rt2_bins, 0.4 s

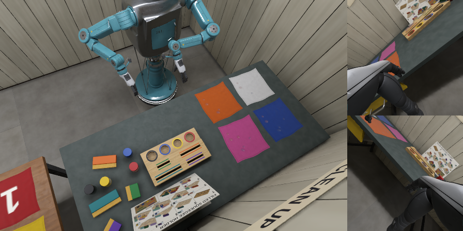R 290 -375 843, 0 0 -100, 100 0 0, 96, tips 15 -12 123, 21 106 124, 4 106 125. L 408 -46 875, 0 0 -100, -100 0 0, 96, tips 15 12 123, 21 -106 124, 4 -106 125. Base. Camera 1033 -623 2016, -31 28 -91, 58 81 6

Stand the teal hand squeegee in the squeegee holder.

0 128 128 128 128 128 128 0 128 128 128 128 128 128 128 128 128 128 128 128 128 128 128 0 128 128 128 128 128 128 128 128 128 132 34 118
